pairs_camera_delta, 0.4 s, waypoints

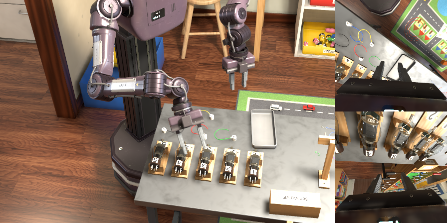R 89 121 1673, 29 96 3, 96 -29 3, 55. L 265 -100 1892, 6 82 57, 94 -23 23, 38. Camera 1383, -5 -73 -68

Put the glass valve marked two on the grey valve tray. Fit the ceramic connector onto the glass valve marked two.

R: position x=+119 y=+29 z=+17 rotation rx=+13.6 ry=+11.1 rz=+21.6 | L: position x=-94 y=+78 z=+56 rotation rx=-5.9 ry=+13.8 rz=+8.2
